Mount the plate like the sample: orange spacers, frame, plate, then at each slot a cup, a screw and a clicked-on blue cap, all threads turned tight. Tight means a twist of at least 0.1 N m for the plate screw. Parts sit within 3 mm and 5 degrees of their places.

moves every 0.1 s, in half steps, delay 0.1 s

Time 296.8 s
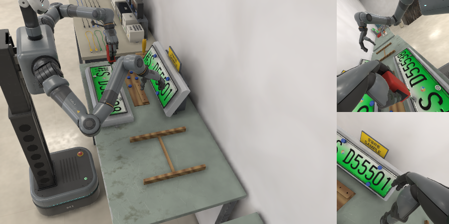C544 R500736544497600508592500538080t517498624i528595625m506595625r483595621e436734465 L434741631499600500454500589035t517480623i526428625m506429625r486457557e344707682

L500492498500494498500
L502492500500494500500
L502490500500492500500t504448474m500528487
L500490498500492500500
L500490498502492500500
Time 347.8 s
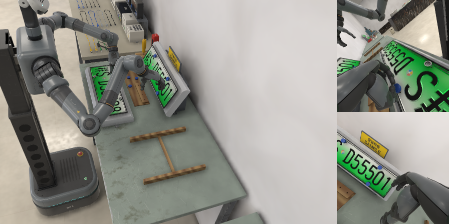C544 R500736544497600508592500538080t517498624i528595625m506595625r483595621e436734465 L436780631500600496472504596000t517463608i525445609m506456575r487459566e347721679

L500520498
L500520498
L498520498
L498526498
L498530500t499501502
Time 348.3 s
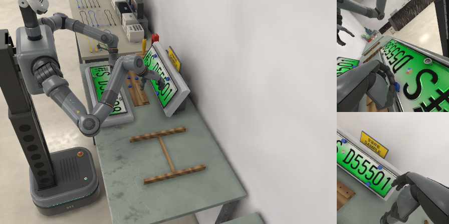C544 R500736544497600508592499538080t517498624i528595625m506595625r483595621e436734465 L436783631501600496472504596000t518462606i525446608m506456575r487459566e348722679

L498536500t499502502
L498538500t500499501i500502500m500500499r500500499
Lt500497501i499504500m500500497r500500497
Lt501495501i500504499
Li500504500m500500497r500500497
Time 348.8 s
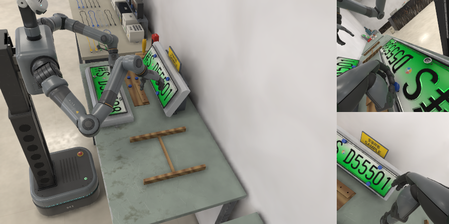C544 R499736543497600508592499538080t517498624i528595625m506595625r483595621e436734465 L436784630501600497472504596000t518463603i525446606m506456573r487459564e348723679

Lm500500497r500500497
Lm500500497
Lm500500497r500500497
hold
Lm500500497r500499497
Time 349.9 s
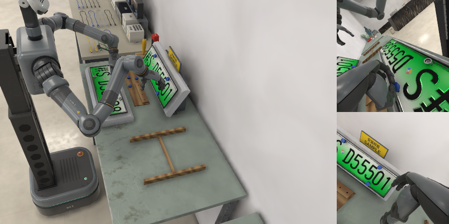C544 R500736544497600508592500538080t517498624i528595625m506595625r483595621e436734465 L436783631500600496472504596000t518464606i525442608m506456572r487461564e348721679

L498486500t500502501i500499500
hold
Lt500499500
hold
hold
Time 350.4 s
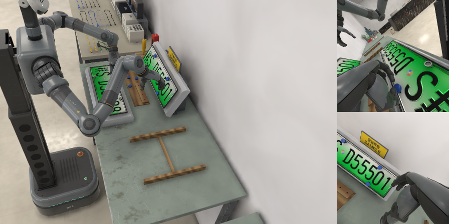C544 R500736544497600508592500538080t517498624i528595625m506595625r483595621e436734465 L436780631500600496472504596005t517469608i525438609m506456575r487460567e348720679

hold
L513498511500504500500t500503500i500497500
L531496524500508500500t500507500i501493500
L552498543500514500500
L567504558502520500500
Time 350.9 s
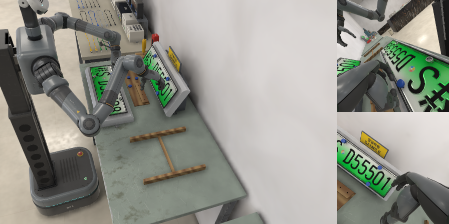C544 R500736544497600508592499538080t517498624i528595625m506595625r483595621e436734465 L440779634500600496476504597011t517473608i526434609m506456575r487460567e351721679

L574512563502520500500
L573524558502520500500
L556540543502514500500
L535552526502508500500
L515546513
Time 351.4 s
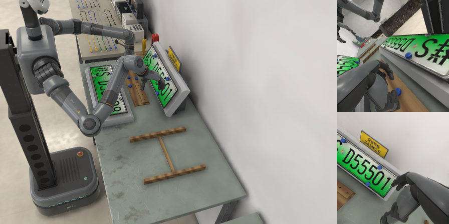C544 R500736544497600508592500538080t517498624i528595625m506595625r483595621e436734465 L457786648499600496492504600015t517476608i526432609m506456575r487460567e371727672

L506530506
L502516502
hold
hold
hold
hold
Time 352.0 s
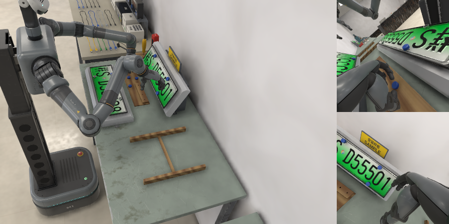C544 R500736544497600508592500538080t517498624i528595625m506595625r483595621e436734465 L459792649499600497493503600015t517476608i526432609m506456575r487460567e375729669

L505506490
L509514481e510502495
L511520477e515504491
L511520479
L509518485
L504514494
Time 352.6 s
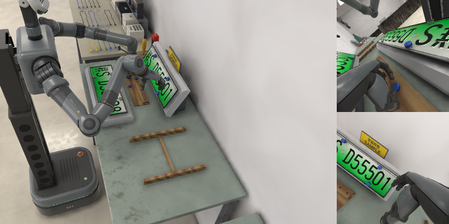C544 R500736544497600508592500538080t517498624i528595625m506595625r483595621e436734465 L461796645499600496493503600015t517476608i526432609m506456575r487460567e378730668

L500512498
L498512500
hold
hold
Lt500497500i500503500
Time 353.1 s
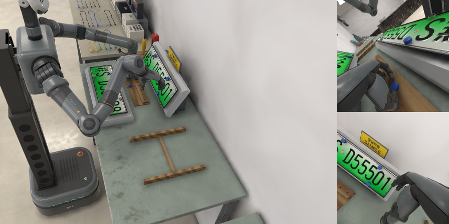C544 R500736544497600508592500538080t517498624i528595625m506595625r483595621e436734465 L461799644499600497492503600015t517476608i526432609m506456575r487460567e378732666

Lt500495500i499509500
Li499505500
Li499505500
Lt500502499i500501499
Lt501500498i500503498m500500499r500500499
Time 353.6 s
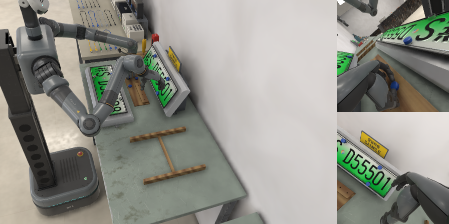C544 R500736544497600508592500538080t517498624i528595625m506595625r483595621e436734465 L461799644499600497493503600008t517472608i525438609m506456575r487460567e378732666

Lt501499498i500504498m500500497r500500497
Lt501497499i500504499
L500500500m500500497r500500497
Lt500497499m500500497r500500497
Lt500498499m500500497r500500497
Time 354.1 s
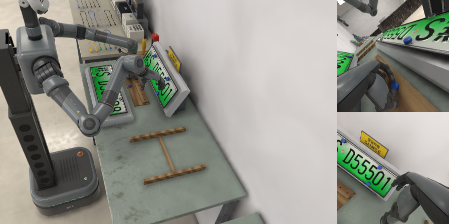C544 R500736544497600508592500538080t517498624i528595625m506595625r483595621e436734465 L461799644499600497492503600008t518472607i525439609m506456572r487460564e378732666

Lm500500497r500500497
hold
L500496500m500500497r500499498
L500488500
L498474500
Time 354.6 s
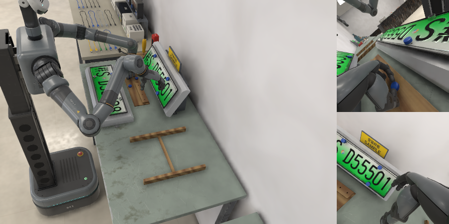C544 R500736544497600508592500538080t517498624i528595625m506595625r483595621e436734465 L461799644499600497493503600008t517472608i525439609m506456568r487460560e378732666

L494462498
L490446497
L488430495i500505498m500499499r500499499
L477422489498504500500
L451426479498512500500e460468530
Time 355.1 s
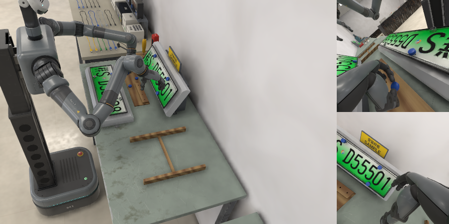C544 R500736544497600508592500538080t517498624i528595625m506595625r483595621e436734465 L460786644499600497492503600008t517472608i525439609m506456566r487458559e375728670

L428448468500518500500e446470531
L408476458500524502500
L401494454498526502500
L401500454498528502500
L401500454498528502500
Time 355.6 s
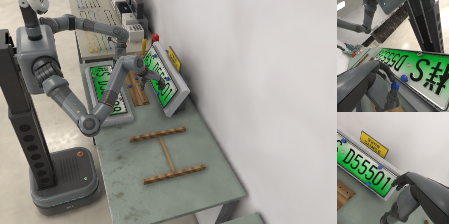C544 R500736544497600508592500538080t517498624i528595625m506595625r483595621e436734465 L440775635499600497510503599008t517472608i525439609m506455565r487458558e361722677

L401502454498528502500
L404502456498526502500
L414500461498524502500e461476508
L434500470500520500500
L459502480500512500500
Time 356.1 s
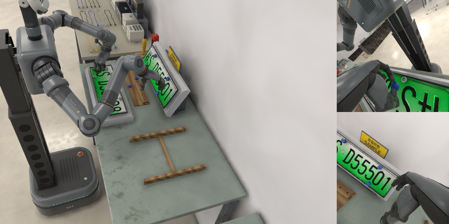C544 R500736544497600508592500538080t517498624i528595625m506595625r483595621e436734465 L415775623498600497534504594008t517472608i525439609m506455565r487458558e347717680

L479502489498506502500
hold
L498500500
hold
hold
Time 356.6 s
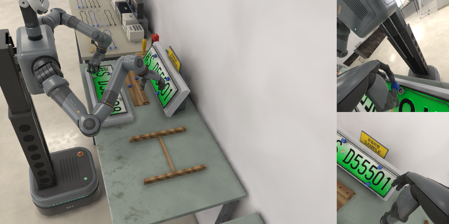C544 R500736544497600508592500538080t517498624i528595625m506595625r483595621e436734465 L409775621498600497540504592008t517472608i525439609m506455565r487458558e345716681

hold
L502514500500500498500
L502528502
L500532502500500498500
L498528502500500498500
L500518500
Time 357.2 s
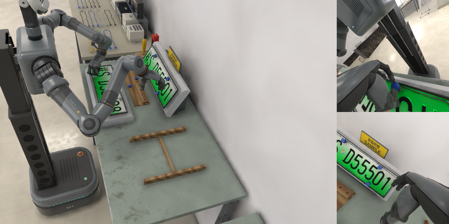C544 R500736544497600508592500538080t517498624i528595625m506595625r483595621e436734465 L409780621499600497539504592008t517472608i525439609m506455565r487458558e344718680

L500510498500500498500
L500508498
L500508500
hold
hold
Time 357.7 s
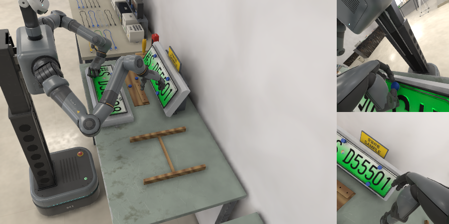C544 R500736544497600508592500538080t517498624i528595625m506595625r483595621e436734465 L409783621500600497540503592008t517472608i525439609m506455565r487458558e344719680

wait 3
Lt500499500i500502499
Lt501500500i500501500
Lt500501500i500499500
Lt500502500i500498500
Lt500503500i500497500
Lt500503500i500497500
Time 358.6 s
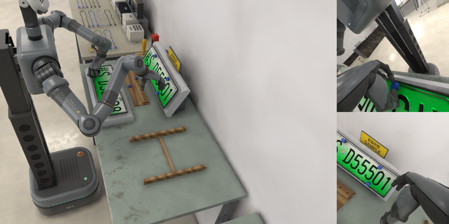C544 R500736544497600508592500538080t517498624i528595625m506595625r483595621e436734465 L409783621500600497540503592010t517473608i525437609m506455565r487458558e344719680

Lt500501500i500496500m500501504r500501503
Lt500499500m500501507r500501505
L500494500i500499500m500501507r500501505
L500486500m500500505r500501505
L500482500500500502500t500495500i500506500m500500504r500501504
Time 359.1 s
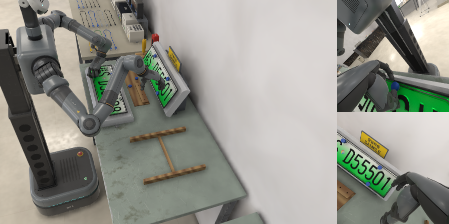C544 R500736544497600508592500538080t517498624i528595625m506595625r483595621e436734465 L409783621500600497540503592013t517474608i526433609m506457572r487459563e344719680

L500486500500500504500
L500492500i500506500
L500496500t500498500i500506500
hold
Lt500498500
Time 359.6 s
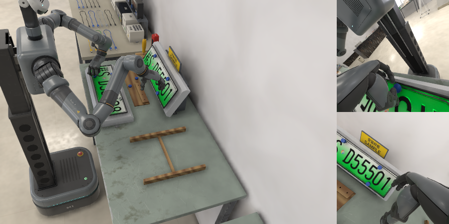C544 R500736544497600508592500538080t517498624i528595625m506595625r483595621e436734465 L409780621498600497539504592003t517469608i525442610m506457575r487460566e344718680

Lt500497500
Lt500497500
Lt500496500
Lt500499499i500502499m500500499
Lt500497498i499505497m500500497r500500498
L500506500t500499499i500501499m500499500r500500501
L500514500t500497499i500502499m500500499r500500499
L500518500t500499501i500497501m500500501r500500501
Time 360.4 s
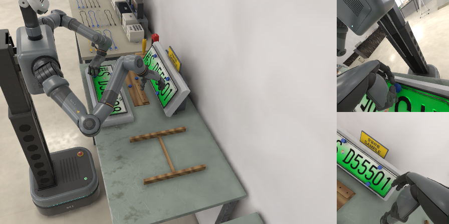C544 R500736544497600508592500538080t517498624i528595625m506595625r483595621e436734465 L409781621498600497540504592000t518464607i525447608m506456574r487460566e345718680

L500520500i500498501m500500501
L500520500
L498524500
L498528500
L498534500500500502500t500501502i500500501m500500499
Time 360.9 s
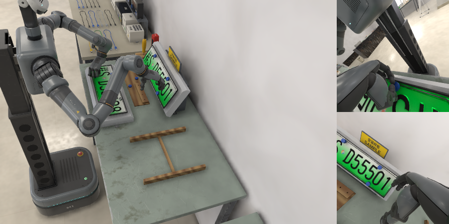C544 R500736543497600508592499538080t517498624i528595625m506595625r483595621e436734465 L409783621499600497540503592000t518461605i525446607m506456575r487460566e345720679

L498536500t500498501i500502500m500500497r500500497
Lt500496501i499504500
Lm500500497r500500497
Lm500500497r500500497
Lm500500497r500500497
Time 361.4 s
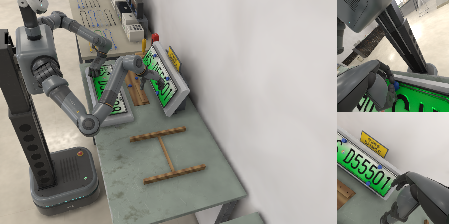C544 R499736543497600508592499538080t517498624i528595625m506595625r483595621e436734465 L409784621498600498540503592000t518462603i525446605m506456572r487460564e345721679

hold
Lm500500497r500500497
hold
hold
L498522502t500497502i499503501m500500499
L498510502t500500503i500499503m500500503r500500503
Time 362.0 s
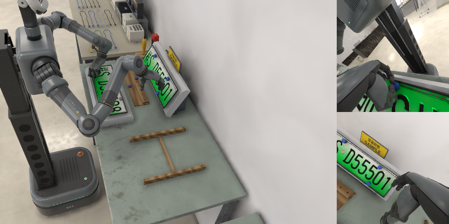C544 R499736543497600508592499538080t517498624i528595625m506595625r483595621e436734465 L409784621498600498540503592000t518462603i525446605m506456567r487460559e345721679

L500498502t500505504i501494503m500500506r500501506
L500486502t500507504i501493503m500500507
L498480502t499508504i500493503m500500505r500500505
L498482500t499504501i500497501r500499503
Lt500501500
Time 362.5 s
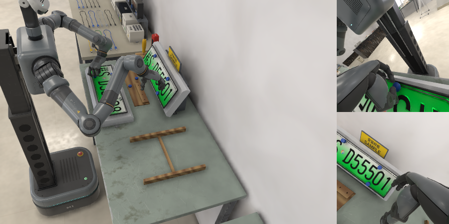C544 R500736544497600508592500538080t517498624i528595625m506595625r483595621e436734465 L409782621498600497540504592002t518467607i525440608m506456573r487461564e345719680

hold
hold
hold
hold
hold
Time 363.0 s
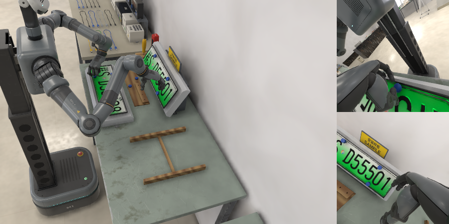C544 R500736544497600508592500538080t517498624i528595625m506595625r483595621e436734465 L409780621498600497540504592005t517469607i525438609m506456575r487460567e345719680

hold
L516498507500496498500t500503500i500497500
L535496518498490496500t500507500i501493500
L560498530498484496500t500507501
L580502537498480494500t500504500
L592502542496478492500e536514494
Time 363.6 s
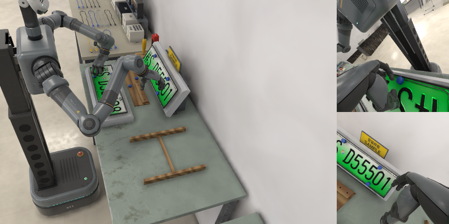C544 R500736544497600508592500538080t517498624i528595625m506595625r483595621e436734465 L416779624500600496533504594013t517475608i526433609m506456575r487460567e347720680

L594500544497476490500e538510494
L594500544499476490500
L594500544498476492500
L594500544496476492500
L594504544499476490500
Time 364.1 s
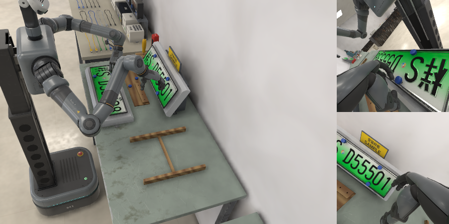C544 R500736544497600508592500538080t517498624i528595625m506595625r483595621e436734465 L442779636508599494512505599015t517476607i526431609m506456575r487460567e358724677

L592514544499478490500
L586526539498482492500
L568542530500488494500
L549550519500492496500
L529542512e529508482
